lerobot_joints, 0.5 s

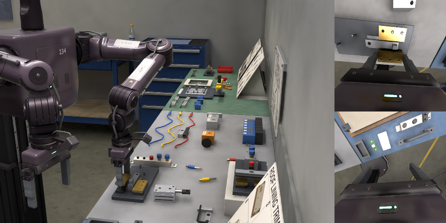R joints -22 121 14 124 -65 18 138, 384 -343 211, 0 0 -100, 0 -100 0, 110. L joints 89 20 -113 112 -69 -9 15, 350 43 59, 0 0 -100, 24 -97 0, 72. Torso joints 810. Base. Camera 1018 -998 694, -41 86 -31, 90 43 -1
{"right_j1.pos": -21.8, "right_j2.pos": 121.1, "right_j3.pos": 14.4, "right_j4.pos": 123.8, "right_j5.pos": -64.9, "right_j6.pos": 17.9, "right_j7.pos": 137.7, "right_grip.pos": 100, "left_j1.pos": 89.1, "left_j2.pos": 20.0, "left_j3.pos": -112.6, "left_j4.pos": 112.1, "left_j5.pos": -68.9, "left_j6.pos": -9.4, "left_j7.pos": 14.7, "left_grip.pos": 65, "t1.pos": 809.5, "forward.pos": 0.0, "left.pos": 0.0, "turn_left.pos": 0.0}

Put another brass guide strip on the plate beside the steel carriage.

{"right_j1.pos": -21.8, "right_j2.pos": 121.1, "right_j3.pos": 14.4, "right_j4.pos": 123.8, "right_j5.pos": -64.9, "right_j6.pos": 17.9, "right_j7.pos": 137.7, "right_grip.pos": 100, "left_j1.pos": 88.9, "left_j2.pos": 19.9, "left_j3.pos": -112.9, "left_j4.pos": 111.5, "left_j5.pos": -68.6, "left_j6.pos": -9.4, "left_j7.pos": 13.7, "left_grip.pos": 56, "t1.pos": 809.6, "forward.pos": 0.0, "left.pos": 0.0, "turn_left.pos": 0.0}
